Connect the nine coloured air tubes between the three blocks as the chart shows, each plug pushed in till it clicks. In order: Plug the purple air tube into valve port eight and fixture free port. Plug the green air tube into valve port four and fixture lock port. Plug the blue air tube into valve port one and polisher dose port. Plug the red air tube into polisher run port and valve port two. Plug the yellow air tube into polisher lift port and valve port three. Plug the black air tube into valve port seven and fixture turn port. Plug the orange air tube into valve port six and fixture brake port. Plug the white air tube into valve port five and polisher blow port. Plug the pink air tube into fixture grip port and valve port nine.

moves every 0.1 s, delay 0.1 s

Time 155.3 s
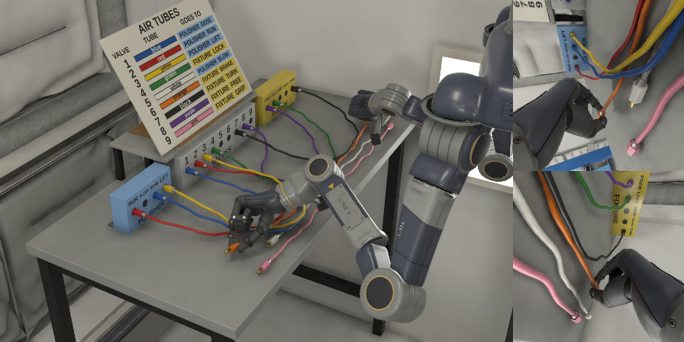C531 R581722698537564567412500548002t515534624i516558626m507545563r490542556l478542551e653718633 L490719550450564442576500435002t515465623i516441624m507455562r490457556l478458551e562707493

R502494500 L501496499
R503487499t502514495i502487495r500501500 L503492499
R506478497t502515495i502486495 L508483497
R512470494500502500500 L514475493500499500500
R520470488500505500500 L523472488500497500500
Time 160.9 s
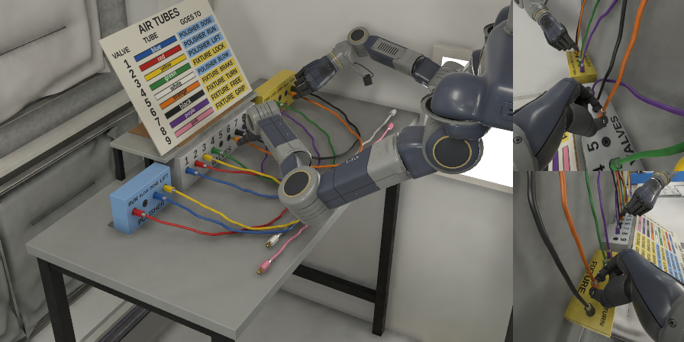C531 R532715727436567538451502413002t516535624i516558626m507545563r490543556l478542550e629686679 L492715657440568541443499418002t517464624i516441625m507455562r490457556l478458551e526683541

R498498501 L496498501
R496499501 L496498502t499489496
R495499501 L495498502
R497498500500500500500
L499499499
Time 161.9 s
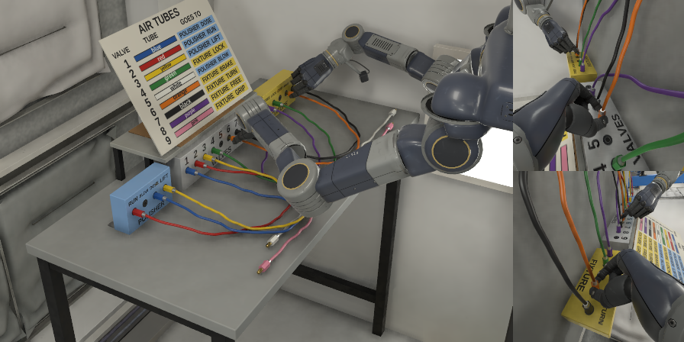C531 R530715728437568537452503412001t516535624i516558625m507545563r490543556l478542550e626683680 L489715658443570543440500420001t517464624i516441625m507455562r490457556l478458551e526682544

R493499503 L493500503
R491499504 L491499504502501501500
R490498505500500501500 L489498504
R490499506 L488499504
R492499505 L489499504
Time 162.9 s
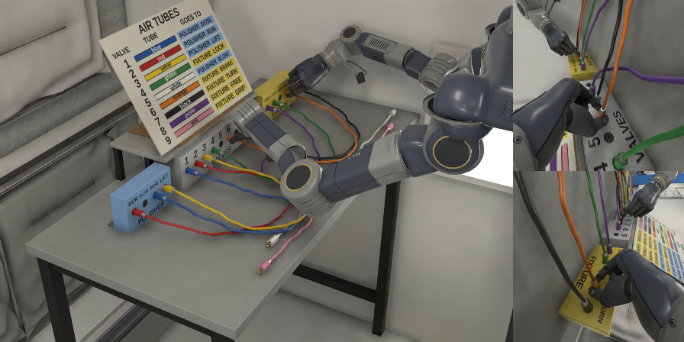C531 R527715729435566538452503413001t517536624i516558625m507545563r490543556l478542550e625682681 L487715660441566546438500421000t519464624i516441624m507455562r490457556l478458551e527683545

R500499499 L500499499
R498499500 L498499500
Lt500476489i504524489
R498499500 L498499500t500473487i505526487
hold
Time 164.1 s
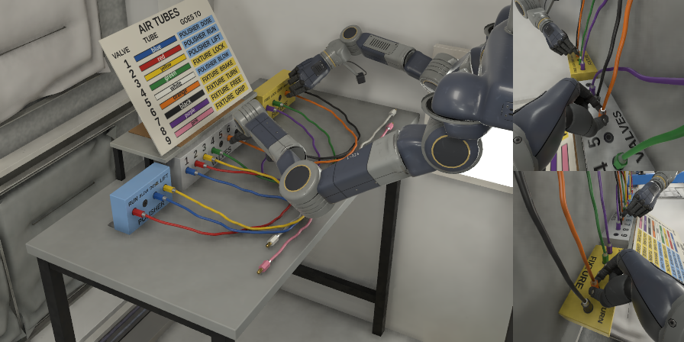C531 R527715729435566538452503413001t517536624i516558625m507545563r490543556l478542550e624682681 L487715660440566546439500421000t519464623i516441625m507455562r490457556l478458551e527683545

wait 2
Rt502529487i505472486 Lt501474488i505525488
Rt501514495i502486495 Lt500487495i502513495
Rt500499500i499500500 L500499499t500501500i501500500
Rt500498500i500502500 Lt500502500i500498500
Rt500497500i500503500 Lt500502500i500497500
Rt500497500i500503500 Lt500502500
R501499498t499496500i499504500m500499503r500498502l500499502
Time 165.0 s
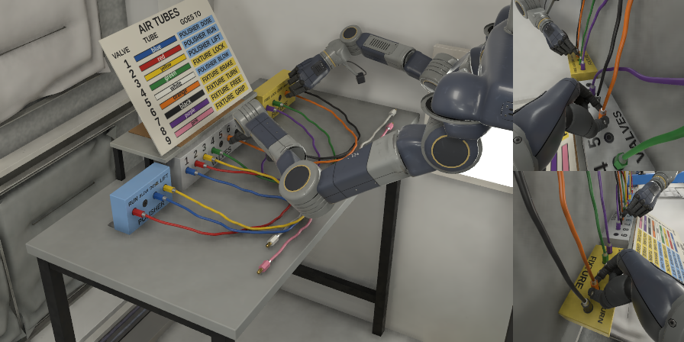C531 R527715729435566538452503413005t517533624i516560626m507545563r490543556l478542550e624682681 L487715660440566546439500421004t519466624i516439625m507455562r490457556l478458551e527683545

Rm500497504r500499503l500498505 Li500501500
Rt498498500m500499507r500498507l500499504 Lt499502500i499500500m500500502r500501502l500501501
Rm500500504l500500504 Lt498503500i500499500m500501507r500502506l501502505
Rm500500503r500499503l501499504 Lt497503501i499498501m500500506r500501504l500502504
Rm499500502r500500502l501499504 Lm500502506r500503505l501502506
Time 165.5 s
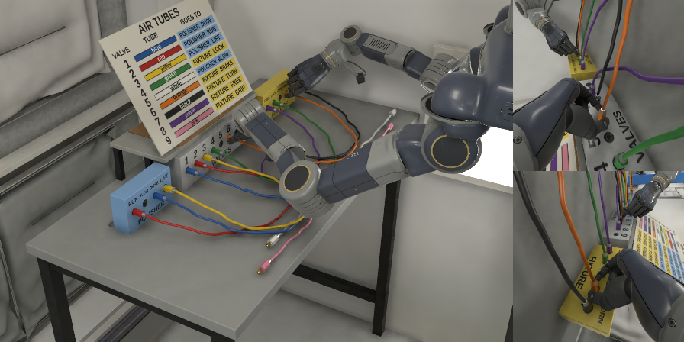C531 R527715729435566538452503413010t515529624i515565626m507543569r490540562l478540555e625682681 L487715660440566546439500421008t517469624i516437625m507456566r490459559l478460553e527683545

R500498499r500500502l501499503 L500498499m500502504r500502504
R502493498501500500500m500500502 L502493498t499500500m500501504l501500504
R505486496m500500502r500500502 L505486495r500500502l500500502
R510481495500502500500m500500502r500500502 L508481490500498500500r500500502
R515478493499505499500m500500502 L510479485500496500500m499499502l500500501
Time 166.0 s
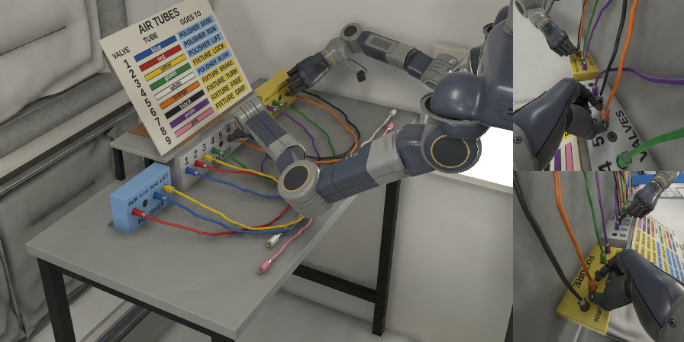C531 R528712729436566539451503413010t515529624i515565626m506543572r490540565l479539559e628683681 L488711659440566546439500421009t515471624i515436626m507457572r490461564l479461559e526682542

R519481493499509497500m500501502 L511481479500492500500r500499501
R521485493499513496500 L511486474500487500500r500499501
R523489494498516495500 L511491470500484500500
R524491494498517495500 L510493469500483500500
R524493494499517496500e522507497 L510494469500483500500
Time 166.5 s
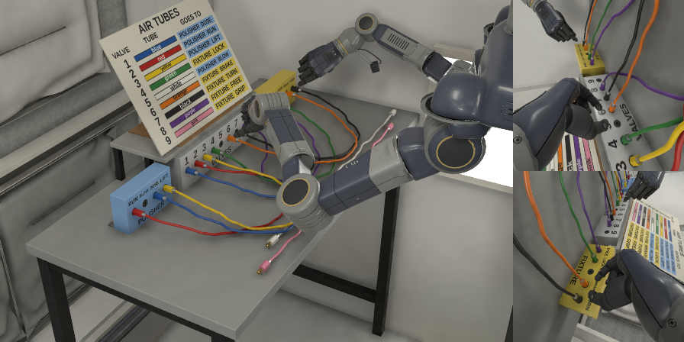C531 R538704726448570549435505424010t515529624i515565626m506543574r490540566l479539559e638687680 L492704647433566534454500411010t515471624i515436626m506457574r490460566l479461560e526685533

R523494495500518496500 L510496468500482500500
R524495495500518496500 L509497468500482500500
R524496495500518496500 L509496468499482500500
R524497495501518497500 L509497467499482500500
R524498495502518497500 L509498467499481501500
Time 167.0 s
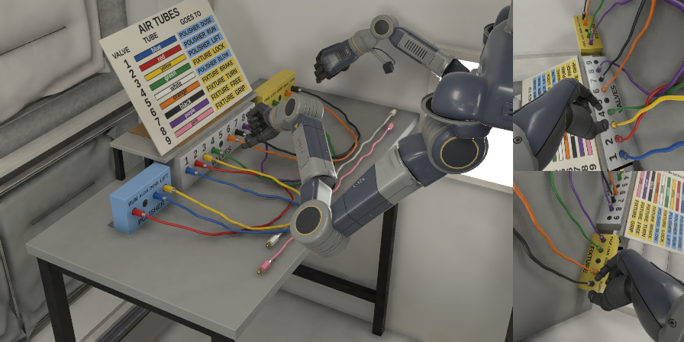C531 R552701724472574562414510449010t515529624i515565626m506543574r490540566l479539559e649692676 L496701629425565511485500401010t515471624i515436626m506457574r490460566l479461560e532694526

R525498495502518498500 L510499467499482501500
R525499495502518498500 L510500468499482500500
R524499495503518498500 L509501468499482500500
R524500496503518499500 L509502468499482500500e509507499
R524501496503518500500 L509503467499482500500e508507499
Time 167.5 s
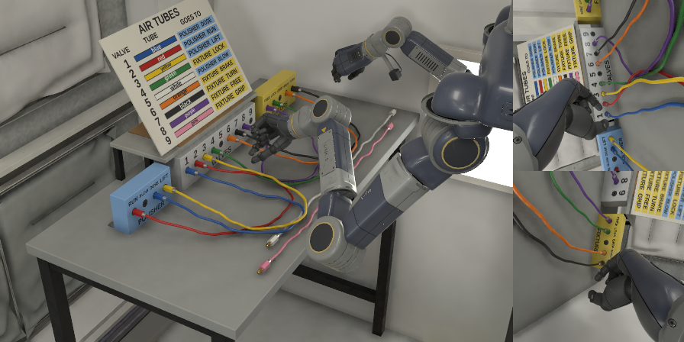C531 R567701722498572570403515482010t515529624i515565626m506543574r490540566l479539559e654698670 L500700610425565485519500402010t515471624i515436626m506457574r490460566l479461560e540701524

R525502496503519500500 L509503467499482500500e509507499
R524503495504518500500 L509504468499482500500
R524504496504518501500 L508505468499482500500
R524506496504518502500 L508508468499482499500
R524507497504518503500e503513481 L508509468499482499500
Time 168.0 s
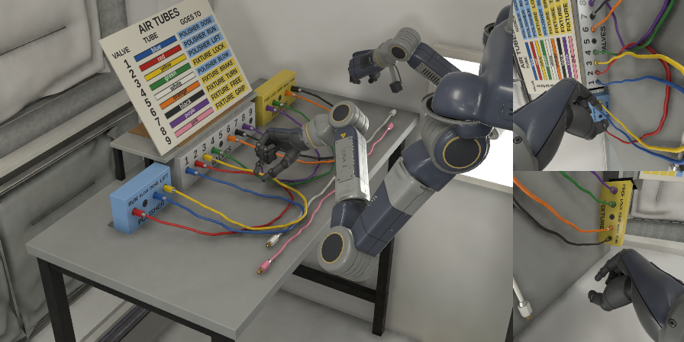C531 R581702719522567571402514517010t515529624i515565626m506543574r490540566l479539559e655705661 L504702592434565462551501414010t515471624i515436626m506457574r490460566l479461560e546706522

R524510497504518503500 L508511468499483500500
R524514497504517503500 L508515468499483500500
R524518497503517504500 L508519470499483500500
R523521497503516504500 L507522472499484500500e531514495
R518519497503513504500 L505519477499488500500e535514498
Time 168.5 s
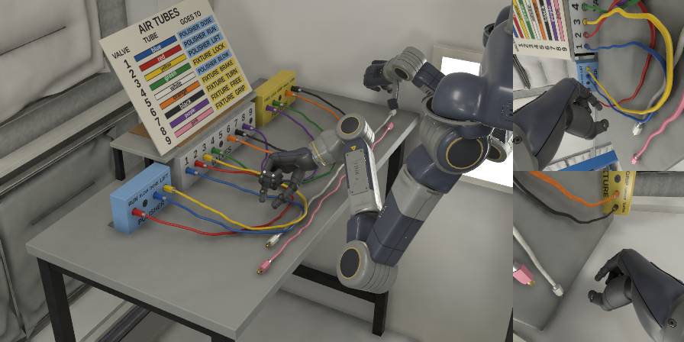C531 R594709717540565565413505549010t515529624i515565626m506543574r490540566l479539559e656714646 L508709574450565442576500435010t515471624i515436626m506457574r490460566l479461560e555712519

R512513498502509503500 L504513483499492500500e528511500
R506507499501505501500 L503507491500495500500e515506501
L501503497
hold
R501499499
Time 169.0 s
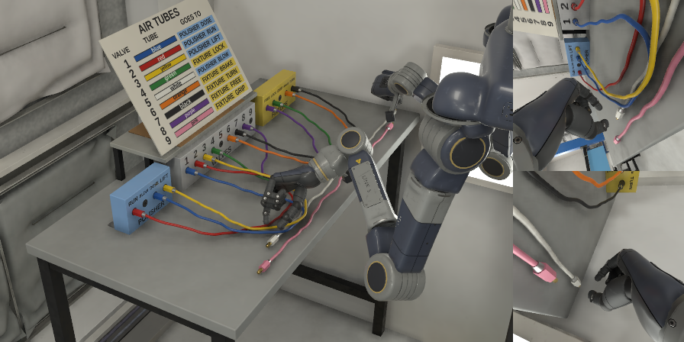C531 R600716716547565560421500561010t515529624i515565626m506543574r490540566l479539559e654717634 L510716566459565435585500447010t515471624i515436626m506457574r490460566l479461560e567716518

Lt500499500i500502500
L500500496t500495500i501506500
L498502492i501506500
L495504487t500495500i501506500
L493506482i500502500
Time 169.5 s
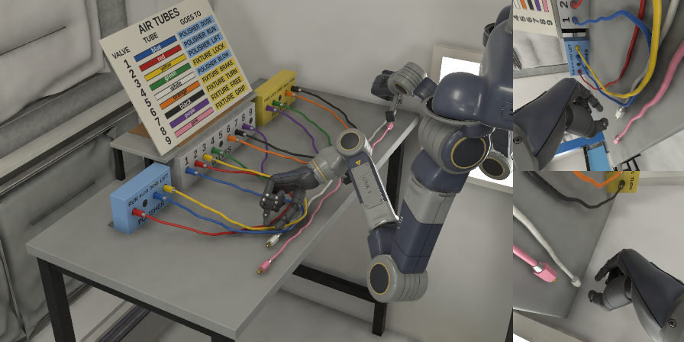C531 R600716716547565560421500561010t515529624i515565626m506543574r490540566l479539559e654717634 L509716564459564435585500447004t515467625i516441626m506456574r490460566l479461560e569717517

L493506481t500493498i501508497m500500499r500500499l500500499
L493507483t500498500i500501500m501500500r499500500l501500500e522503496
L495508488r499500500
L498510494m500500501r500500501
L500511498
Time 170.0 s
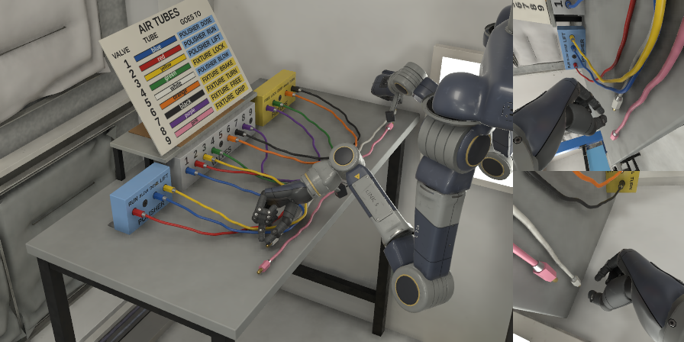C531 R600716716547565560421500561010t515529624i515565626m506543574r490540566l479539559e654717634 L505720556459564435585500447000t515463624i516445626m507457574r490460566l479461559e581719514

L501511499
L501509499e500499494
L501507498e500499496
L501505499
hold
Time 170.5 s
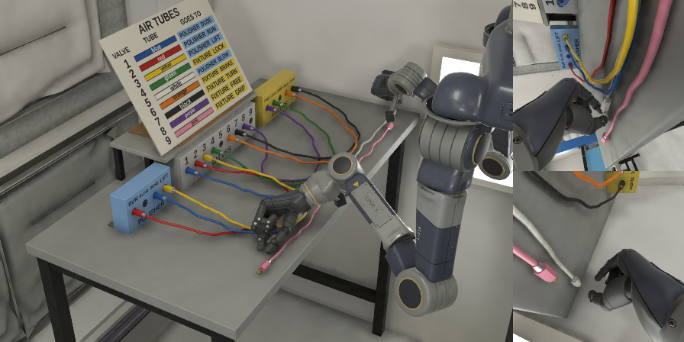C531 R600716716547565560421500561010t515529624i515565626m506543574r490540566l479539559e655718634 L505726556459564435584500446000t515463625i516444626m506457574r490460566l479461560e581718510

hold
L501500499500500500500t500504500i500495499
Lt500508500i499489499
L500499499t500508500i499488499
L500498499t500506500i499489499
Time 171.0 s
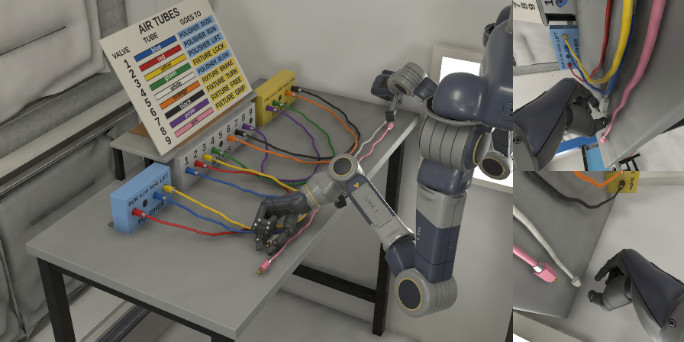C531 R600716716547565560421500561010t515529624i515565626m506543574r490540566l479539559e655718634 L505726556459564435584500447006t515468624i516438625m506456575r490460566l479461560e581718510

L501498500i499497500
Lt500501500i500502501
L501499499
R501500499 L501499499
R500501499 L502500502
